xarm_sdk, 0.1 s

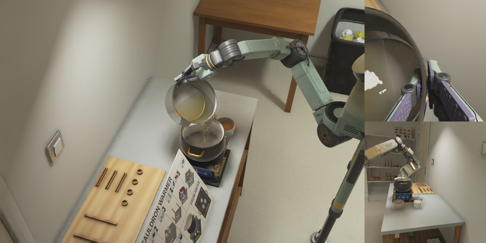R 826 221 382, 69 28 -66, 70 -47 54, 7. Base. Camera 147 1339 1506, 36 -59 -72, -86 -51 -1
arm.set_servo_cartesian([826.1, 221.5, 382.2, 141.1, -31.4, 79.0])
arm.set_gripper_position(48)
base.move(0.0, 0.0, 0.0)

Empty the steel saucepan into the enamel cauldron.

arm.set_servo_cartesian([822.0, 221.1, 389.2, 140.5, -31.4, 79.3])
arm.set_gripper_position(0)
